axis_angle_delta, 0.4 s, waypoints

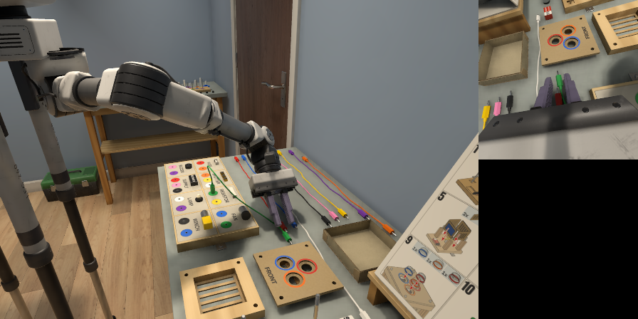R 714 -330 844, 0 -77 -64, -100 0 1, 23. Base. Camera 455 -869 1285, 25 87 -43, 96 -28 -3

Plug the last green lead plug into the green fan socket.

position: 0.1 -1.1 -3.4; rotation: -0.55 0.10 -0.83 3.2
